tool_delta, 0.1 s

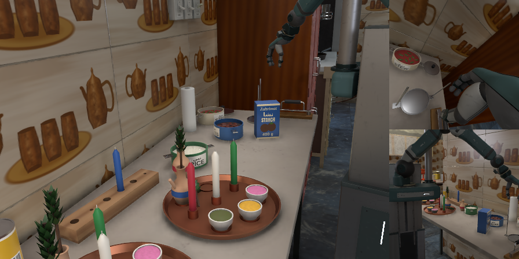R 375 237 1630, 0 100 0, -44 0 90, 43, tips 15 18 125, 24 76 126, 7 76 125. Base. Camera 529, -2 32 95, 100 5 0

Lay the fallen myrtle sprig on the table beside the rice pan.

R502500500500500500500t500500500i500500500m500500500 B506500541
